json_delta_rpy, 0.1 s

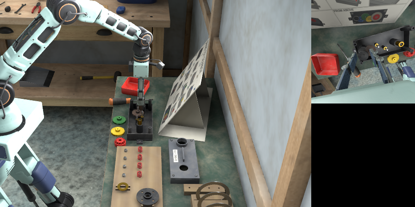R 443 381 88, -1 0 -100, 22 -98 0, 49. Base. Camera 799 -1054 1051, -16 81 -56, 98 22 3

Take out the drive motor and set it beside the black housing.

{}
